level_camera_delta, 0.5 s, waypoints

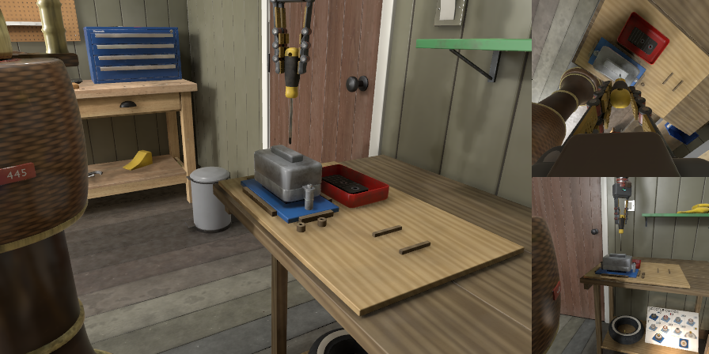R 54 52 828, -1 100 1, 89 1 -45, 31. Base. Camera 377, 0 34 94, 100 0 0

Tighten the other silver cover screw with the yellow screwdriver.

R535530430500381499491 B500500500
